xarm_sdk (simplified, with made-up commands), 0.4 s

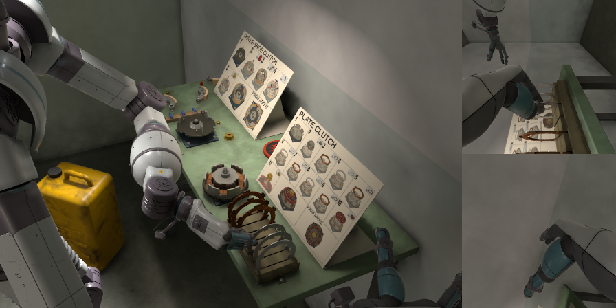R 700 -599 1232, 66 74 11, 74 -62 -24, 119, tips 21 -14 152, 30 130 154, 6 130 155. L 526 -225 930, 87 4 -49, -19 95 -26, 0, tips 21 -47 153, 25 -67 155, 9 -54 93. Camera 264 -1004 1827, 21 77 -61, 96 -26 0
right.set_servo_cartesian([699.9, -599.4, 1231.9, -65.8, -74.7, -65.0])
right.set_gripper_position(850)
right.move_thumb(21.3, -13.6, 151.9)
right.move_index(29.9, 129.6, 153.6)
right.move_middle(5.8, 130.3, 154.5)
left.set_servo_cartesian([526.3, -225.1, 929.9, -152.3, 56.1, -145.2])
left.set_gripper_position(0)
left.move_thumb(21.3, -46.7, 153.3)
left.move_index(24.6, -67.0, 155.4)
left.move_middle(8.5, -54.3, 92.6)

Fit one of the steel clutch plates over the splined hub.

right.set_servo_cartesian([699.8, -599.5, 1231.7, -65.8, -74.7, -64.9])
right.move_thumb(21.2, -13.5, 151.9)
left.set_servo_cartesian([526.7, -225.0, 939.6, -152.3, 56.1, -145.2])
left.move_thumb(26.5, -81.2, 136.9)
left.move_index(31.2, -34.1, 138.3)
left.move_middle(8.5, -54.1, 86.5)
